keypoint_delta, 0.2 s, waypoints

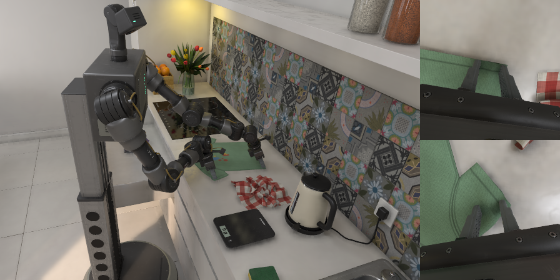R 75 951 1302, 34 94 6, 15 1 -99, 33. L 342 950 1424, 43 90 6, 14 0 -99, 34. Base. Camera 1323, 3 50 87, 100 -6 0

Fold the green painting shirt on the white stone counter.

R503504500499500494497500503 L501506501496501503498501494
